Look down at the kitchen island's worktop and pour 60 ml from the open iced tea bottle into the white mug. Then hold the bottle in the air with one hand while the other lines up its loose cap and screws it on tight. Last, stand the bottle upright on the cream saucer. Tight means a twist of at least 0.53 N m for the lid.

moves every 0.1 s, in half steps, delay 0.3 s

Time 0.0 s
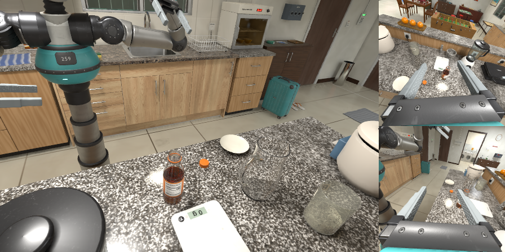C535 R413561360577523559562495421080e327573372 L493526419541545421423471443080e490553501

hold
R500506500 L500506500
R500520500e500518500 L500518500e500520500
R500536500e500536500 L500536500e500536500
R500546500e500544500 L500548500e500546500
R500548500e499544502 L500550500e498550499
R500544500e500542500 L500544500e498544499
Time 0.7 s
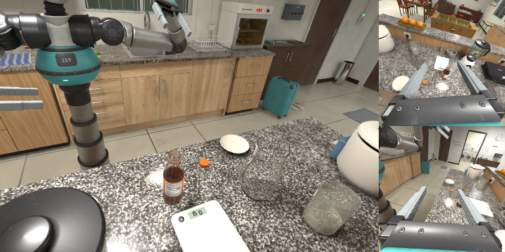C535 R413564361577524559562495421080e327575373 L493529419541545421423471443080e490555501

R500536500e501538498 L500534500e502534501
R500520500e502528497 L500520500e503518502
hold
hold
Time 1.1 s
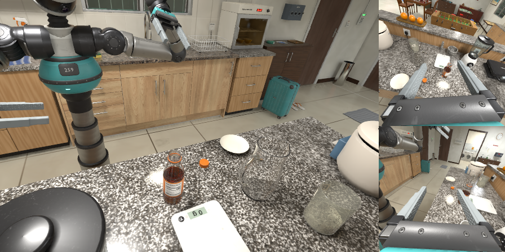C535 R413574360577523559562495421080e327585373 L493540419541545421423471443080e489566500

hold
hold
hold
R517510499500504500500 L508522496505500503480
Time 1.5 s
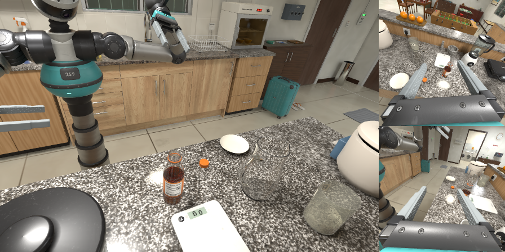C535 R413575361577523559562495421080e327588372 L493541419541545421423471443080e490568501

R533520501501510503500 L517544489512498508500
R548528501499516504500 L527568484520496513500
R556534499499518504500 L532584481524496514500
R566540498501520506500 L536594478528496516500
R573540498501524506500 L536600478528496519500
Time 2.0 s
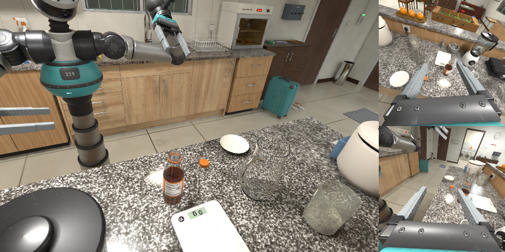C535 R417578360579524556559495419080e328589373 L495546418540550423424472442070e489569501

R575542499500526507500 L538600479528496519500
R575544499498524506500 L536600478529496517500
R576544498499524504500 L536600478529498517500
R576546498501526506500 L536600478529498517500
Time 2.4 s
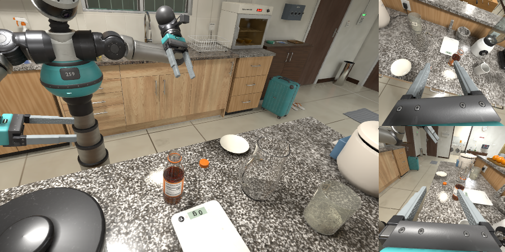C535 R431586360586527544546498411080e331593374 L503566413535569436429475434060e489569501

R575544499501526506500 L535598480529496517500
R573544498500524507500 L537596481528494519500e505382446
R574546497500524507500 L536596478527496518500e504408414
R576544498501526506500 L535596476527496518500e505440391
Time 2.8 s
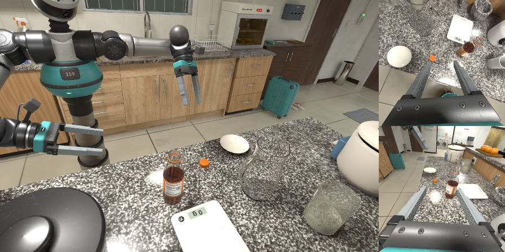C535 R448596360591532527529499404080e338597376 L511588408526585455433482428060e491557500

R570542499499524504500 L535594476528496519500e504476378
R563538499498522506500 L533594476527498518500
R557536497499520504500 L527586477525498517500
R547528498499518504500 L522574481522498514500e488538389
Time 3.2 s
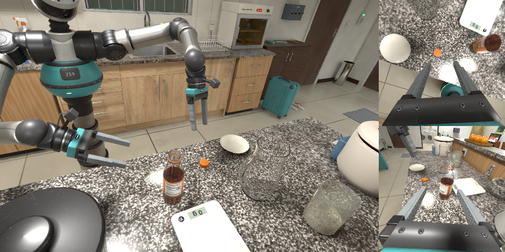C535 R465606360593536510510501401080e348599378 L519610405515596476439490422060e492536482

R529520500 L512548489513498509500e483518414
R516510498499506502500 L507522493505498503500e482498445
R508506498500504500500 L496518499505500503500e474486445
R509506501502504501500 L500516500e463482430
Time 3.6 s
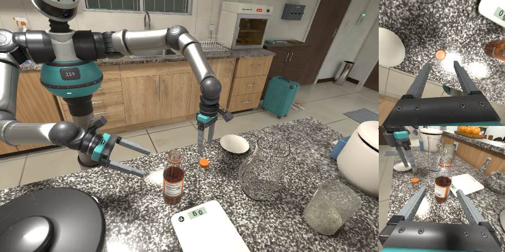C535 R477613359592539496496500400080e358601381 L525628401502600496441498419060e491542456

R507504500 L512502493501498498500e464484442
L511492495e483492474
L502498501e497498498
Le498500499
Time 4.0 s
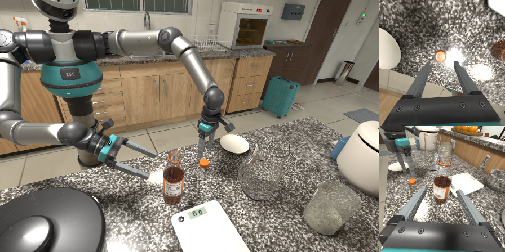C535 R480615359591540493492500400080e361601383 L526634400499600501441500419060e485540442

hold
hold
hold
hold
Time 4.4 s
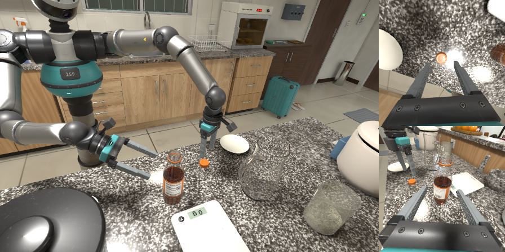C535 R481615359591540492492500400080e362601383 L527633400500600500442500419060e483539438

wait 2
Re502508501 L502498501e499502504
Re503514499 Le501504506
Re502518497 Le498506506
R500496500e503518492 Le497508508
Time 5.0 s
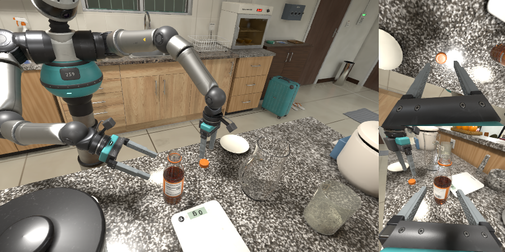C535 R480615359591540492492500400080e362601383 L527633399500600500442500419060e483539438

Re504522491 Le497512508
Re504524491 Le496514509
Re504524491 Le494516508
Re505522489 Le494516508
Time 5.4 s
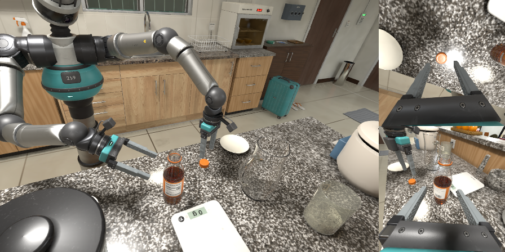C535 R480615359591540493492500400080e362605382 L527633400500600500442500419060e483541439

Re504522491 Le494518508
R500500500e506522492 Le496518509
Re506520492 Le497516508
Re504516493 L500502500e497514505
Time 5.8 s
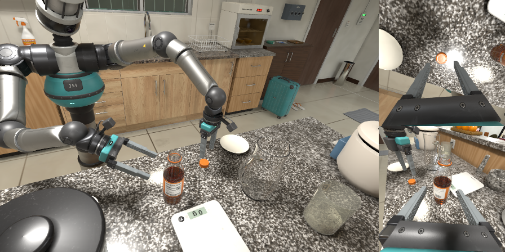C535 R480615359591540492491500400080e363610380 L527632400500600500442500419060e482544441

R502500501e503512495 Le498512503
Re502508497
hold
hold
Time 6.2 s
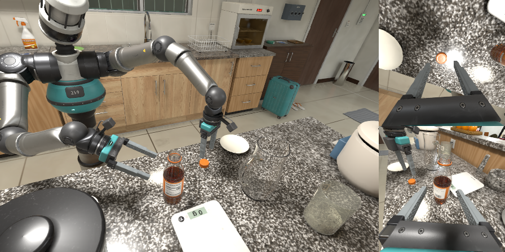C535 R480615359591540492491500400080e364614378 L527633400500600500442500419060e481548443

hold
hold
R513510499 L500514500500494500500
R531516497 L499528502500488500500e510514507
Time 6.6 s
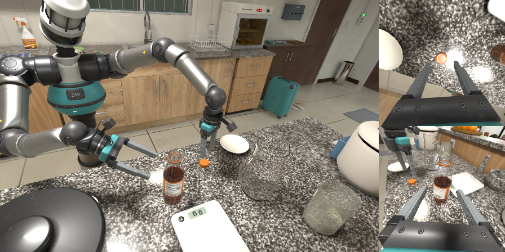C535 R481615359591540492491500400080e365615378 L527632400500600500442500419060e481549443

R548520496 L499540502500484500500e515520510
R557524494 L501544503500480500500e513524509
R558526493 L499544502500480500500e511524505
R558526493 L499542502500480500500e509524504
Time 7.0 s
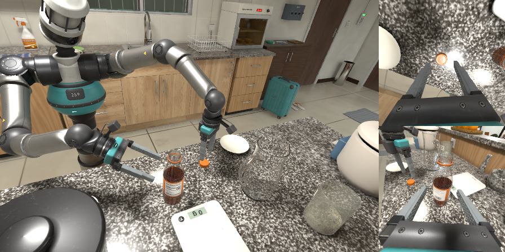C535 R485617359591540493492501400080e367615379 L527636400500600500447500415060e482551443

R547520495 L499534502498484499500
R534516496 L499526502497488501500
R521508497 L499518502500492500500
R514506497 L500514500500494500500e506512502
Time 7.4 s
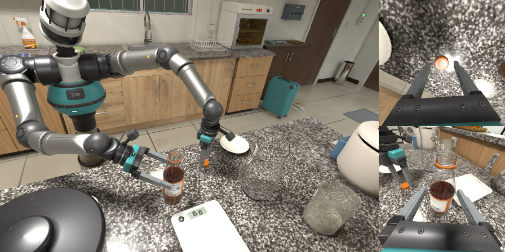C535 R498623358591540493492501400080e379611383 L527646400500600501460501408060e485556444

R508502498 Le506508506
hold
hold
R498500499500500500493 L500500500500500500493
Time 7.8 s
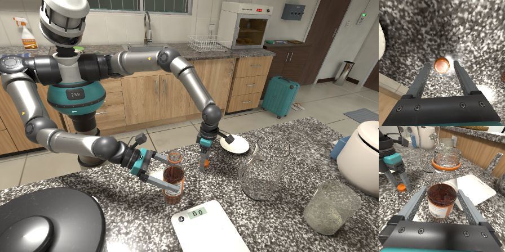C535 R502625357591540493492500400080e385608386 L527650400500600500466500406060e486558445

hold
L500500500500500500493
R500502500500500500493 L500500500500500500493
L500500500500500500493
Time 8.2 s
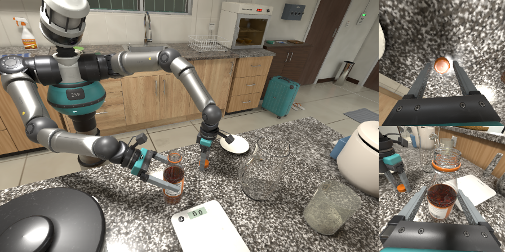C535 R502625357591540493492500400074e385608386 L527649400500600500466500406053e486559445

R500500500500500500493 L500500500500500500493
L500500500500500500493
hold
L500500500500500500493
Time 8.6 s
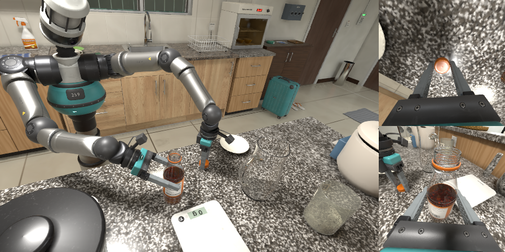C535 R502625357591540493492500400065e385608386 L527649400500600500466500406040e486559445

R500500500500500500493
R500500500500500500504
hold
hold
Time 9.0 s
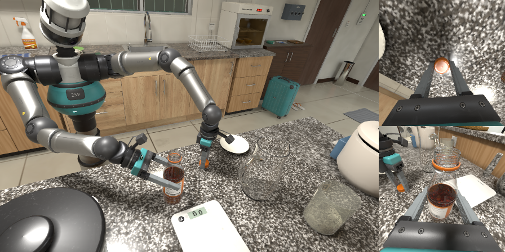C535 R502625357591540493492500400064e385608386 L527649400500600500466500406039e486559445

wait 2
R500480500 L500480500
R497458501 L501456503e504482519
R489432502503500499500 L501434513e508474539
R476426501508500498500 L503428524e508472549
R462436499519500496500 L506436528e508480546
R449458497531500497500 L504454527e506486535
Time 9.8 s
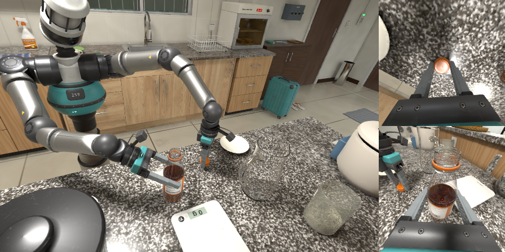C535 R502621357591540493492501400064e385606385 L527645400500600500466500406039e486557447

R442476497535500497500 L503476517
R438486500535500497500
R436498498537500496500
R437502497535500494500
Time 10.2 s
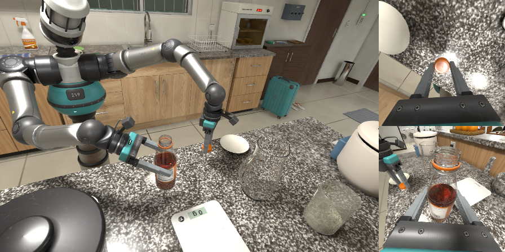C535 R494608357592540498491515402064e379605380 L528632406500600500466500406039e488552457

R436508498535500497500
R436510498535500497500
R439516498537500496500
R442520497537500496500
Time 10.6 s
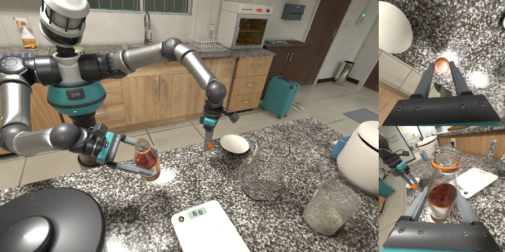C535 R481607356593537508492541409064e368611377 L528631406500600500466500406039e488551457

R442522497537500496500 L499500502
R443526498535500497500
R446530498535500497500
R449532497535500497500
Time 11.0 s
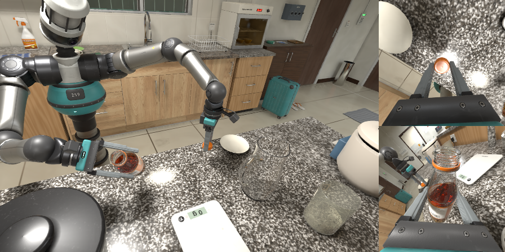C535 R467611356594531517493564423064e357618377 L528631406500600500466500406039e488551457

R452534497534500496500
R458532498531500497500
R467526499526500498500
R477518499518500498500e493516514
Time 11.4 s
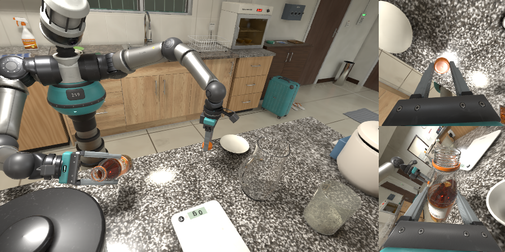C535 R455617355594523524494582443064e348625381 L528631407500600500466500406039e488551458

R488510499510500499500
R497502501
hold
hold
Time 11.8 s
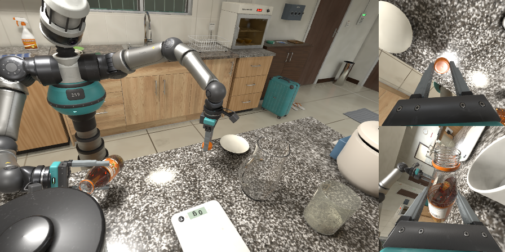C535 R447623355595516528496591460064e344630384 L528631407500600500466500406039e488551458

R500498500503500499500
hold
hold
hold
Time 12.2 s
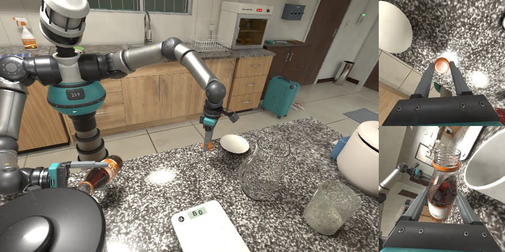C535 R447624355595516528496592461064e344630385 L528631407500600500466500406039e488551458

hold
hold
hold
hold
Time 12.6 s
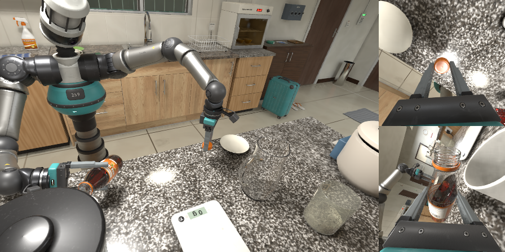C535 R447624355595516528496592462064e344630385 L528631407500600500466500406039e488551458

hold
hold
hold
hold
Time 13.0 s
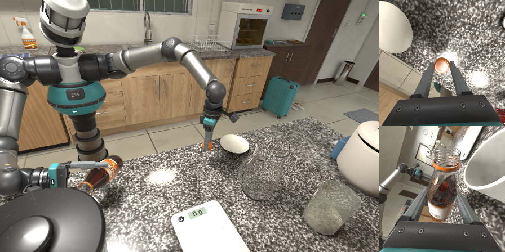C535 R447624355595516528496592462064e344630385 L528631407500600500466500406039e488551458

hold
hold
hold
hold
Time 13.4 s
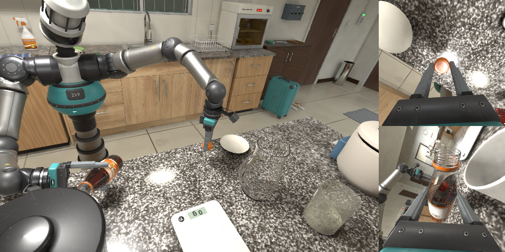C535 R447624355595516528496592462064e344630385 L528631407500600500466500406039e488551458

hold
hold
hold
hold
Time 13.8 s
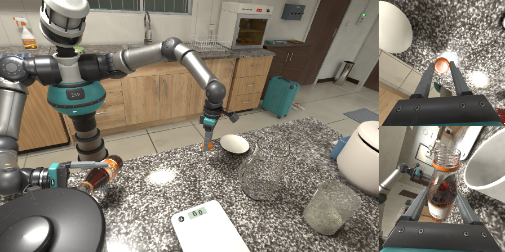C535 R447624355595516528496592462064e344630385 L528631407500600500466500406039e488551458

hold
hold
hold
hold
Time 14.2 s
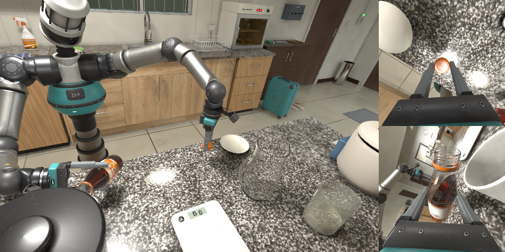C535 R447624355595516528496592462064e344630385 L528631407500600500466500406039e488551458

hold
hold
hold
hold
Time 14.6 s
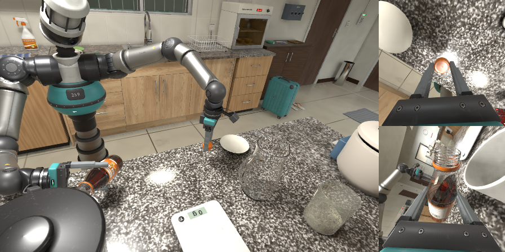C535 R447624355595516528496592462064e344630385 L528631407500600500466500406039e488551458

hold
hold
hold
hold
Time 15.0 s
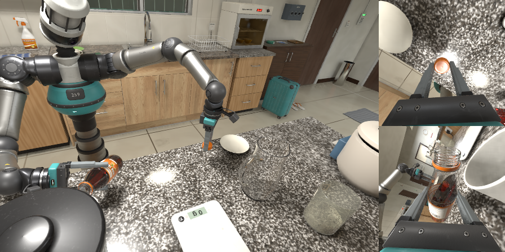C535 R447624355595516528496592462064e344630385 L528631407500600500466500406039e488551458

hold
hold
hold
hold
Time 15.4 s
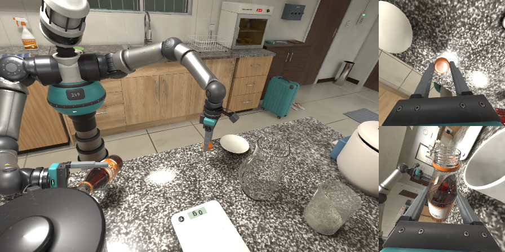C535 R447624355595516528496592462064e344630385 L528631407500600500466500406039e488551458

hold
hold
hold
hold
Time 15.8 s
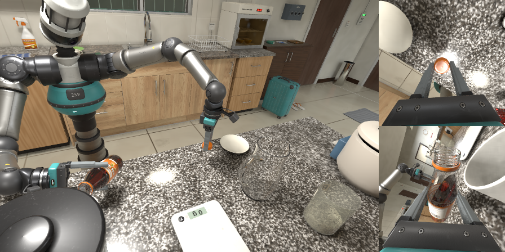C535 R447624355595516528496592462064e344630385 L528631407500600500466500406039e488551458

hold
hold
hold
hold
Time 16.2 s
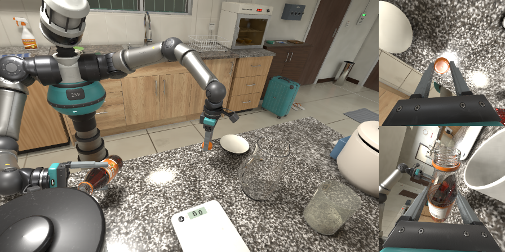C535 R447624355595516528496592462064e344630385 L528631407500600500466500406039e488551458

hold
hold
hold
hold
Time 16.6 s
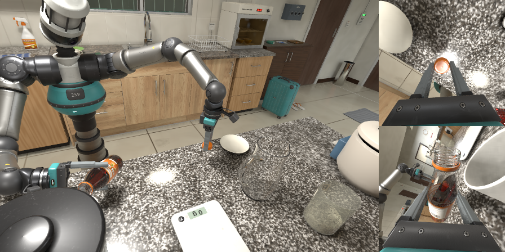C535 R447624355595516528496592462064e344630385 L528631407500600500466500406039e488551458

hold
hold
hold
hold
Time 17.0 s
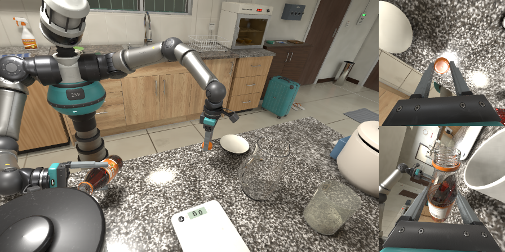C535 R447624355595516528496592462064e344630385 L528631407500600500466500406039e488551458

hold
hold
hold
hold
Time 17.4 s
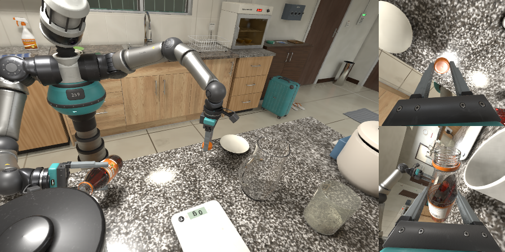C535 R447624355595516528496592462064e344630385 L528631407500600500466500406039e488551458

hold
hold
hold
hold
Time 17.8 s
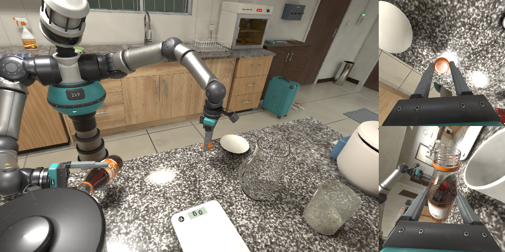C535 R447624355595516528496592462064e344630385 L528631407500600500466500406039e488551458

hold
hold
R499494502508500498500
R498490503516500498500 L500500500500498500500
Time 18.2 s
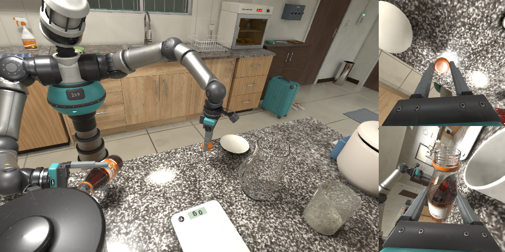C535 R447624355595516528496592462064e344630385 L528631407500600500466500406039e488551458

R497486505518500498500 L498494499500492500500
R498484503518500498500 L497490498500486500500
R498484503517500499500 L492484497500476500500
R498484503516500498500 L489480498500470500500
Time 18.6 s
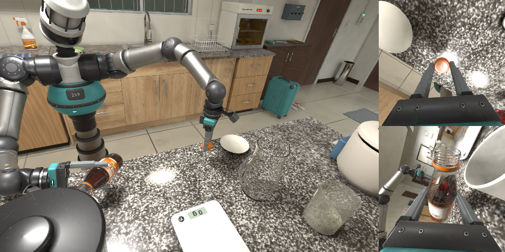C535 R447623355595513529497594467064e344630385 L528631407500600500466500406039e488551457

R499484502517500497500 L489476498500466500500
R499486502516500498500 L488476497502464501500e497492505
R500490500510500499500 L489476495500464500500
R500494500 L489476498500464500500
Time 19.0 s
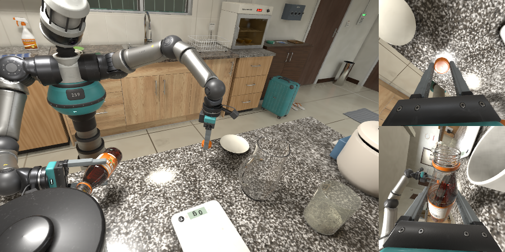C535 R446620356595509530498598479064e344631385 L527628406500600500482500402039e487549458

L488474497499464502500e500494507
L489476495499464502500
L491478496500464500500
L489476495500464500500
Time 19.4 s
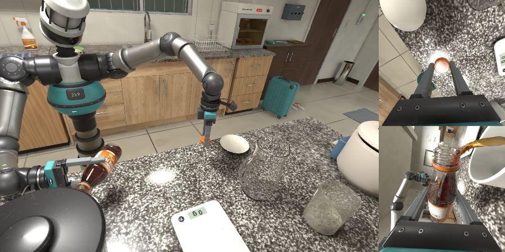C535 R446618356595506531499599486064e344631385 L524622405500600500510500400039e486546459

L488474497500464500500e498494506
L489476498500464500500e500498507
L489476498500464500500e498494503
L488476497502466501500e497496505
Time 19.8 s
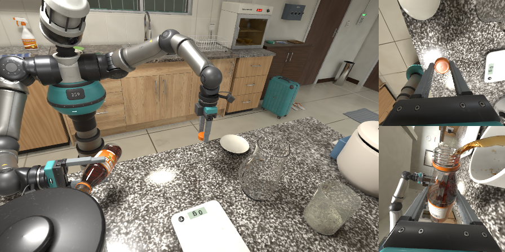C535 R446618356595506531499599486064e344630385 L522617404500600500536500407039e485544459

L489476495500466500500
L491478496499464502500
L487476494499464502500
L488474497500464500500e496494502
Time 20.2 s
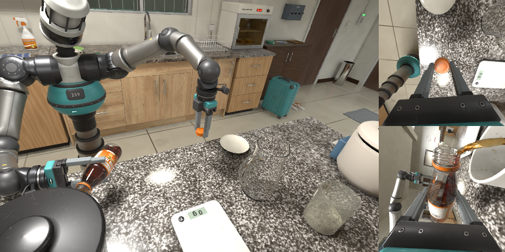C535 R446618356595506531499599486064e344631385 L519611403500600500560500420039e485543461

L488476497500464500500e498496503
L489478498500464500500e499496502
L489476495500464500500e499496502
L489476495500464500500e497494501
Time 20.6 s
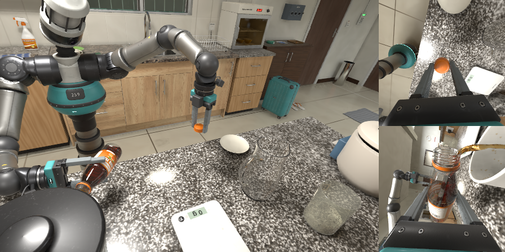C535 R446618356595506531499599486064e344631385 L517606402500600500580500439039e483541461

L489476498499464502500e498496499
L488476497499464502500e497498501
L488476497500464500500e495494497
R500500500500500500500 L489476495500464500500e492488494
